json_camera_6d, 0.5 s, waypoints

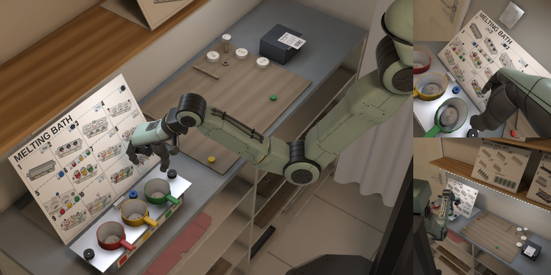R -162 74 1717, 0 69 72, -95 -24 22, 42, tips 20 14 149, 20 97 150, 8 53 89, -13 48 80. Base. Camera 1422, 0 -69 -72
{"arm": {"position": [-0.162, 0.074, 1.717], "rotation": [-0.324, 0.684, -0.654, -0.946, -0.236, 0.222], "gripper": 0.042, "thumb": [0.020, 0.014, 0.149], "index": [0.020, 0.097, 0.150], "middle": [0.008, 0.053, 0.089], "ring": [-0.013, 0.048, 0.080]}, "base": [0.000, 0.000, 0.000]}

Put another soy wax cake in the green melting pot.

{"arm": {"position": [-0.102, -0.023, 1.810], "rotation": [-0.505, 0.622, -0.598, -0.863, -0.367, 0.348], "gripper": 0.036, "thumb": [0.020, 0.017, 0.149], "index": [0.020, 0.094, 0.150], "middle": [0.009, 0.053, 0.089], "ring": [-0.013, 0.048, 0.081]}, "base": [0.000, 0.000, 0.000]}
